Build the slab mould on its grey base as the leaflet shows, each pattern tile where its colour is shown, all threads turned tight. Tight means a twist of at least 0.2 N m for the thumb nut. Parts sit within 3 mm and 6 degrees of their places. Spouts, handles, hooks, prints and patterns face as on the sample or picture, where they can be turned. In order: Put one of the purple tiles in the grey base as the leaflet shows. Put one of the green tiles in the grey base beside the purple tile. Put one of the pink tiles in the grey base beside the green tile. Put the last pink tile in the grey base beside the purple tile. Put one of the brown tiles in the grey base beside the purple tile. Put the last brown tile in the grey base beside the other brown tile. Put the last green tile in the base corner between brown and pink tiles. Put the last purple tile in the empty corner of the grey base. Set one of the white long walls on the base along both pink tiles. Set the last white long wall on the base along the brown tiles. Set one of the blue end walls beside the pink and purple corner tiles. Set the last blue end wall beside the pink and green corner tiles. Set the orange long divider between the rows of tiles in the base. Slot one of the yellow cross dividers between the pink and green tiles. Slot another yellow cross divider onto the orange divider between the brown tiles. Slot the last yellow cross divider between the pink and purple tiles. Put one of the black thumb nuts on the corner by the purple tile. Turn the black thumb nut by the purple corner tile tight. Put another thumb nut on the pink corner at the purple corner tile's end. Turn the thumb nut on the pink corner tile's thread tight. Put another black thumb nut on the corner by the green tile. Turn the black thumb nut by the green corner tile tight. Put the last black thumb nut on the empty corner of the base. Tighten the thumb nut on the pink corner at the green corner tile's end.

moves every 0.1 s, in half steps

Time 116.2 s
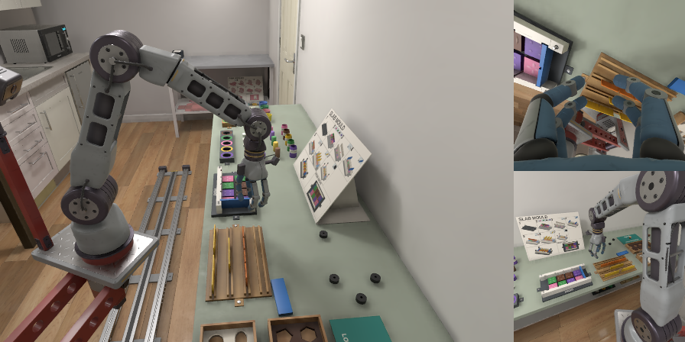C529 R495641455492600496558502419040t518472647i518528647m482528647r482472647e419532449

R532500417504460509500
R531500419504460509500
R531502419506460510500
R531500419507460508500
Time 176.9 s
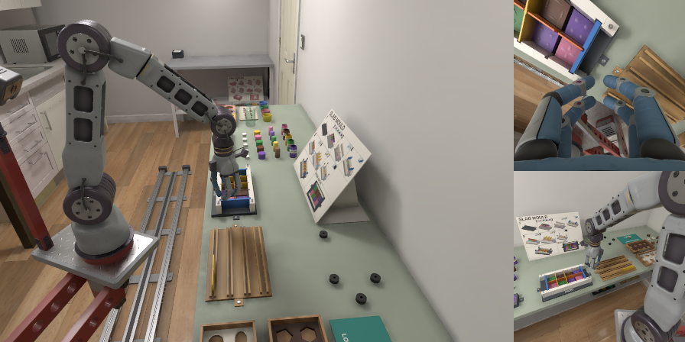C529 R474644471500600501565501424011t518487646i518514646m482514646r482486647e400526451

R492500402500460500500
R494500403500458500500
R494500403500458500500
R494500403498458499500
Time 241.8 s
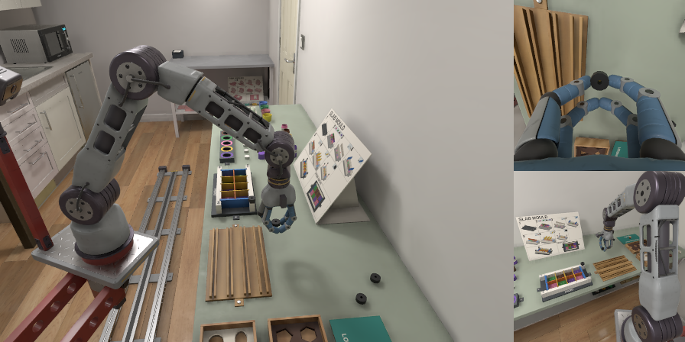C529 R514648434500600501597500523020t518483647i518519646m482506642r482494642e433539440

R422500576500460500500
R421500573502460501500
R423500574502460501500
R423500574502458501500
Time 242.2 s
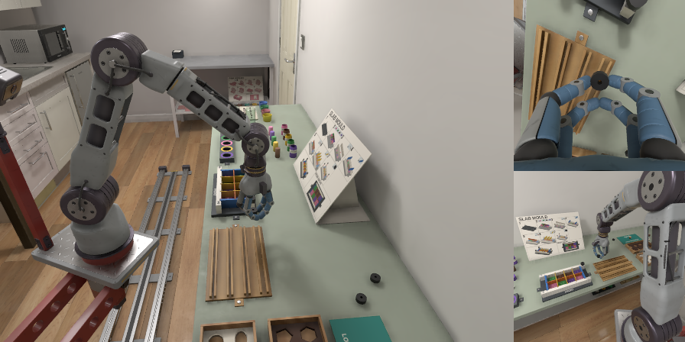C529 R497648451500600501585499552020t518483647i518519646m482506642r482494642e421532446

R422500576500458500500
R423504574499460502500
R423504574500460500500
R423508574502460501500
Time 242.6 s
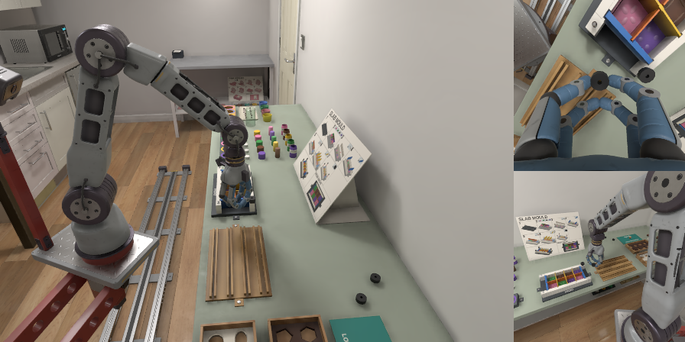C529 R481649466500600500566500575020t518483647i518519646m482506642r482494642e410528451

R425510571502460501500
R441516557501468503500
R457516540502478501500
R478514520502490501500
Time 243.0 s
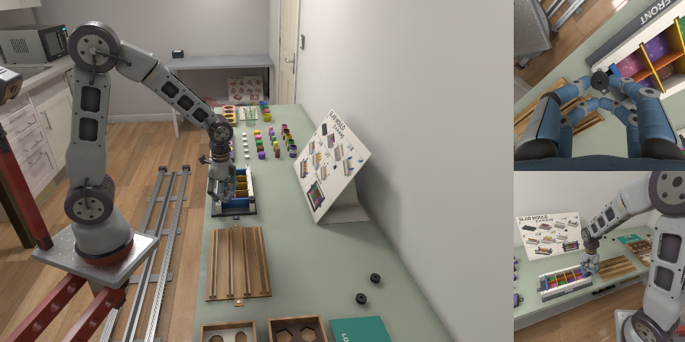C529 R470652477500600501550500587020t518483647i518519646m482506642r482494642e404527454

R492506507
hold
hold
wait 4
Rt500515493i500479492
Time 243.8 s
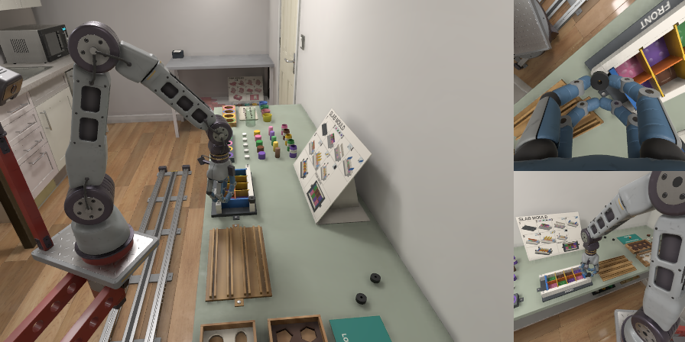C529 R470653477500600501550499587020t518483647i518519646m482506642r482494642e404527454

hold
hold
hold
hold
hold
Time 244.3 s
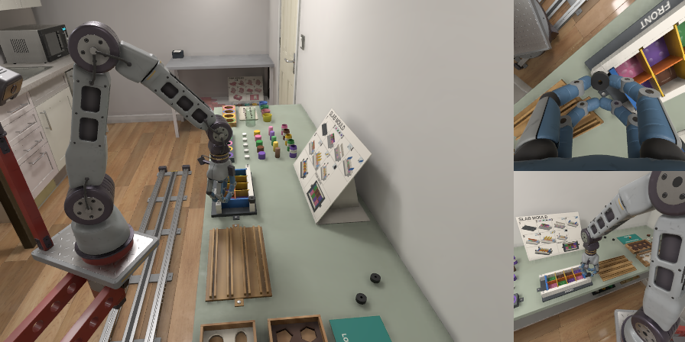C529 R470653477500600501550499587020t518483646i518520647m482506642r482494642e404527454

R498504499
R499508497
R499514497
R498516499
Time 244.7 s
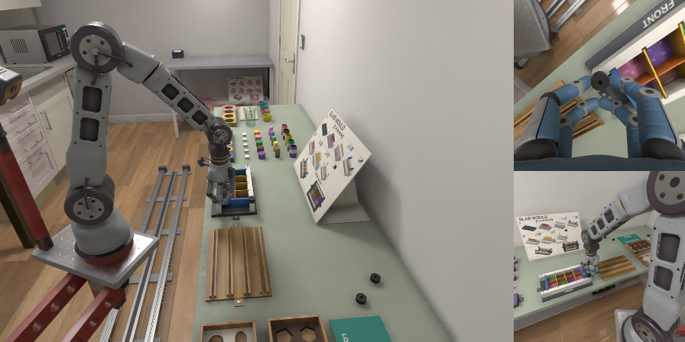C529 R469655477500600501550499587020t518483646i518520647m482506642r482494642e404527454

R498512499
R500506500
hold
hold
hold
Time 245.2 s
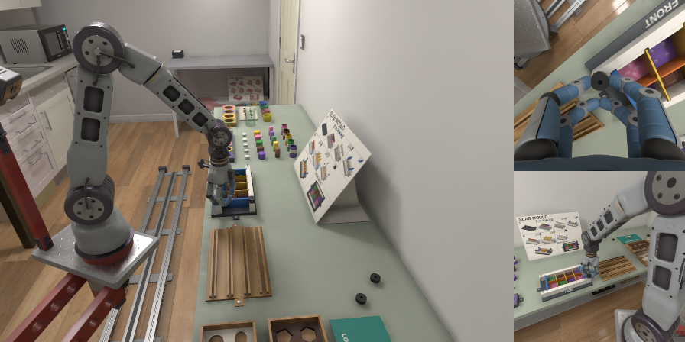C529 R469656477500600501550499587020t518483646i518520647m482506642r482494642e406527455

R500502500500508500500t500507498i500489497m500496499r500504499
R500506500498516499500t500501500i500499500m500499500r500501500
R498506499498526499500t500499500i500501500m500501500r500499500
R496504498500532500500
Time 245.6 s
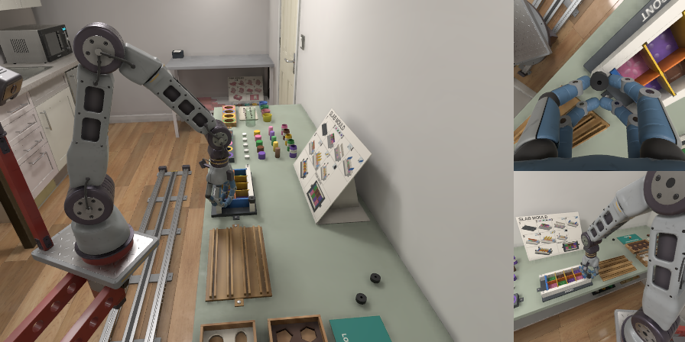C529 R469657477500600500561500580024t518481647i518521647m482507643r482492643e406527455

R497502496500524500500t500500499m500501499r500499499
R498502499500508500500i500501500m500501500r500499500
R497500505500486500500t500497500i500504500m500504500r500496500
R494500511500470500500t500496499
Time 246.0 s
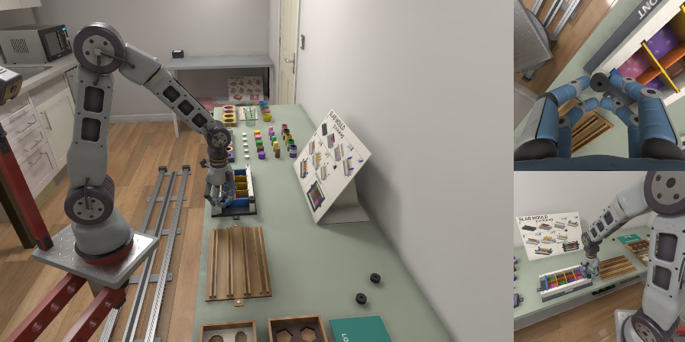C529 R469657477500600500564500577026t518480646i518522647m482508643r482491642e406527455

R485500515500462500500t500497500
R481502514500462500500t500499500i500500499m500508502r500493502
R485502510500474500500i500498499m500509503r500492503
R495500504500486500500i500498500m500509503r500492503
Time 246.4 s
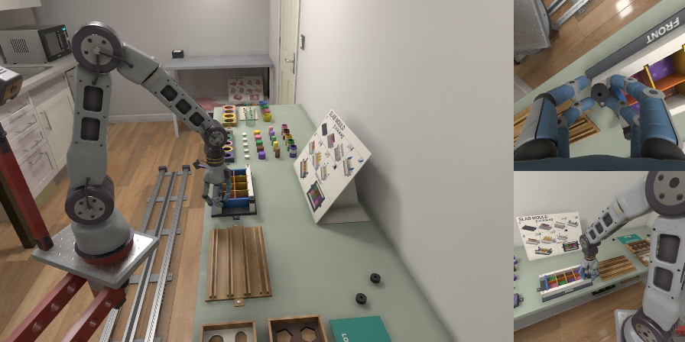C529 R466657480500600500543500590030t518477646i518524646m482517645r482483645e404527456

Rm500506502r500494502
R500500500t501500500
hold
hold
R500500500500454500500t500503501i500496500m500497501r500502501
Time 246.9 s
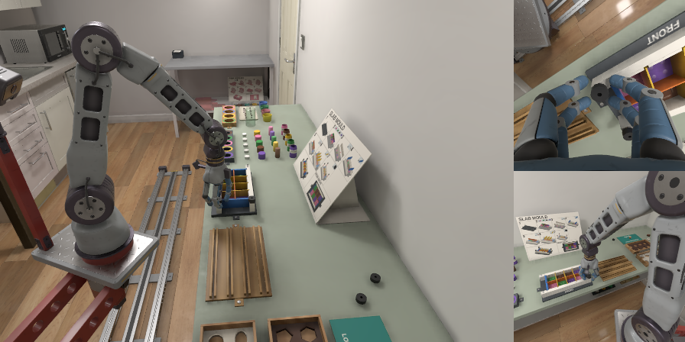C529 R466657480500600500542500591029t519477646i518523647m482522646r482479646e404527456

R500500500500408500500t500504501i500495500m500496501r500503501
R500500500501382498500t500505500i500495500m500495500r500504500
R500500500501382498500t500506500i500495500m500494500r500505500
R500500500500380500500t500506500i500495500m500494500r500505500
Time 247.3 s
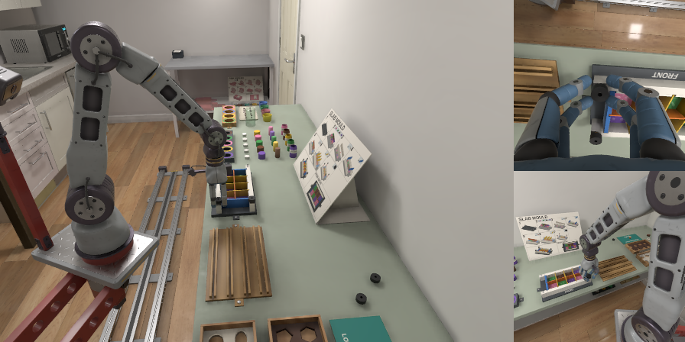C529 R466657480501600500472500596018t519483647i518517647m482517647r482482647e404527455

R500500500500380500500t500506500i500495500m500495500r500505500
R500500500500380500500t500506500i500495500m500494500r500505500
R498500499500382500500t500506500i500495500m500494500r500505500
R500500500500382500500t500506500i500495500m500494500r500505500
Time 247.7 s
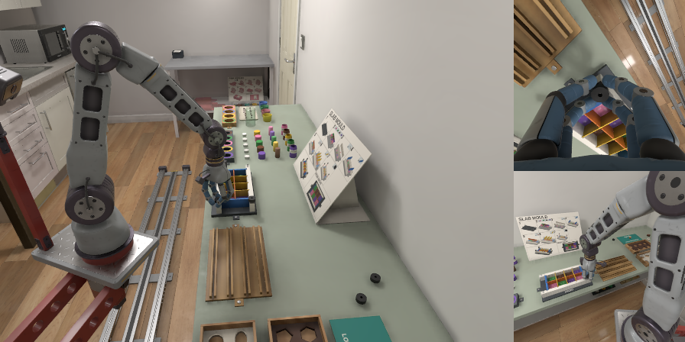C529 R466657480501600500410500544005t519491647i518511647m482510647r482488647e404527455

R500500500500388500500t500505500i500494500m500494500r500505500
R500500500500426500500i500494500r500505500
R498500499500476500500t500501499i500498499m500498499r500501499
R498500499500540500500t499508496i500487493m500489494r500512494
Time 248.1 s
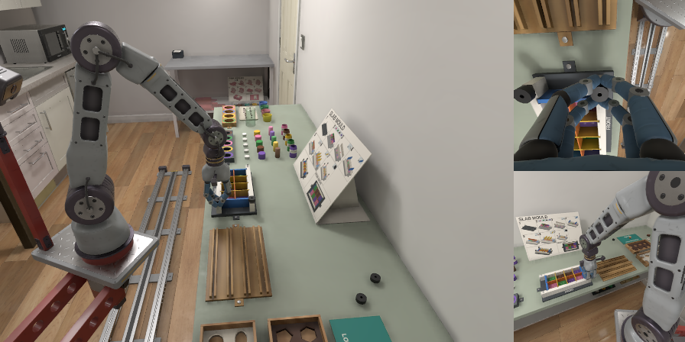C529 R465657480500600500400500494000t519495647i518509648m482505647r482491647e404527455

R501500498500590500500t499515492i500477487m500479488r500522488
R501500498500616500500t499520488i500471482m500472482r500528483
R501498498500620500500t499518490i500475485m500475484r500525486
R500498500499620502500t499519489i500473483m500472482r500526484
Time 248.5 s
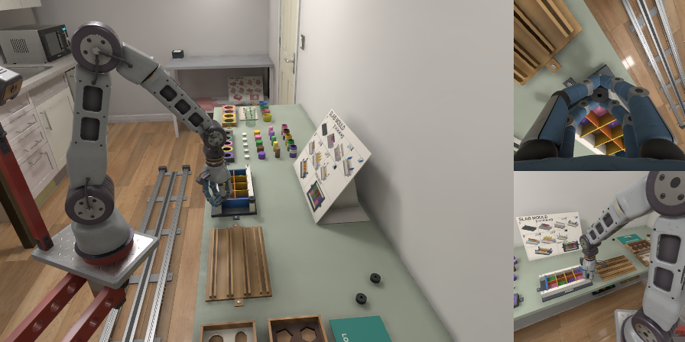C529 R465657480501600501414500551000t519496646i518506646m482504646r482494645e404527455

R500498500499620502500
R500498500500622500500
R501498498500620500500
R501498498500620500500
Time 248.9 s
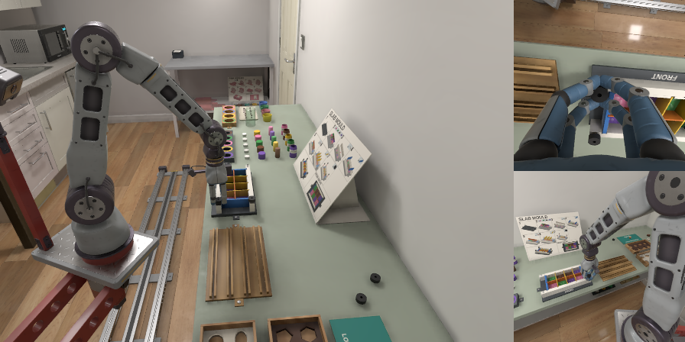C529 R465657480500600501490499600000t519496646i518506646m482504646r482494645e404527455

R500498500499620502500
R500498500500620500500
R500498500500620500500r500524486
R500498500500620500500t500515491i500477487m500477486r500521488
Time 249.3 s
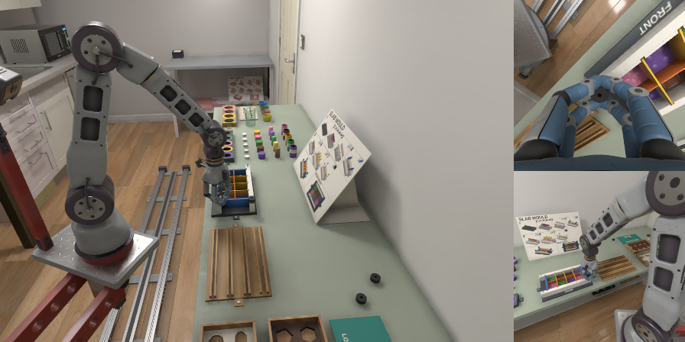C529 R465657480500600501567499574000t519498645i518504645m482503645r482496644e404527455

R500498500499620502500t500517490i500475485m500474484r500524486
R501498498500620500500
R501498498500620500500t499517490
R500498500500620500500m500474483
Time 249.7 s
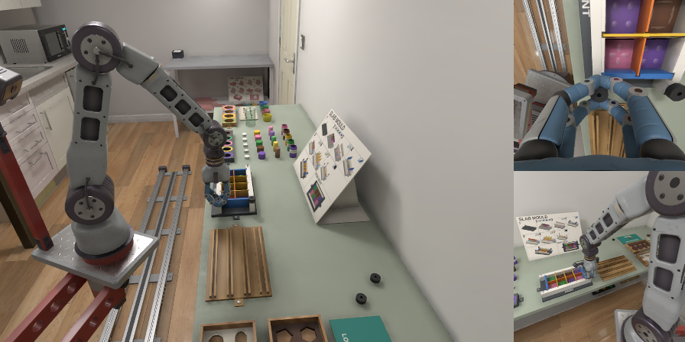C529 R465657480500600501600500500000t520498645i518505645m482503646r482496645e404527455

R500498500500620500500
R500498500500620500500
R500498500500620500500
R500498500500620500500
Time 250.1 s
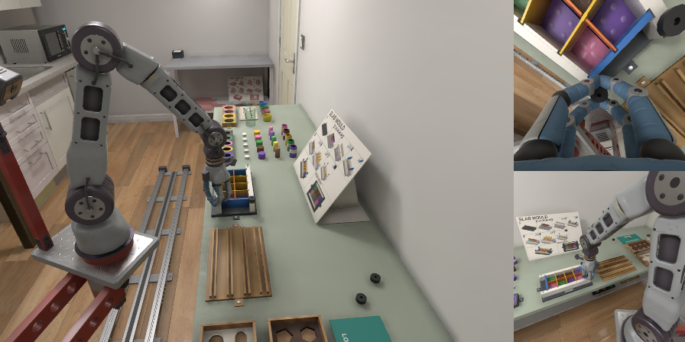C529 R465657480500600501567500426000t520498645i518504645m482503646r482496645e404527455

R500498500500620500500
R500498500500620500500
R500498500500620500500
R500496500500620500500
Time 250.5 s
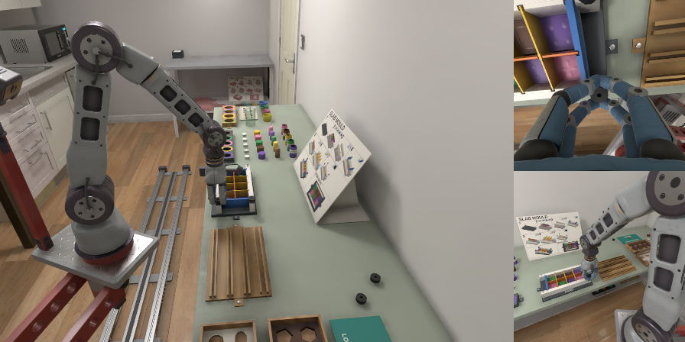C529 R465657480501600501490501400000t519498645i518504645m482503646r482496645e404527455

R501496498500620500500
R501498498500620500500
R500498500500612500500
R502496501500574500500
